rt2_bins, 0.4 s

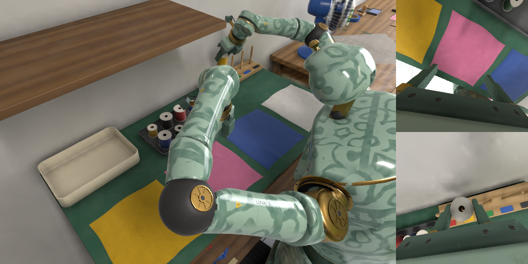R 692 -330 940, 51 -18 -84, -31 -95 1, 47. L 453 165 949, 0 0 -100, 0 -100 0, 110. Base. Camera 229 608 1480, 38 -61 -69, -85 -53 0

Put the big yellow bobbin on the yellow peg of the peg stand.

0 128 128 120 128 128 128 155 128 128 128 128 128 128 0 128 128 128
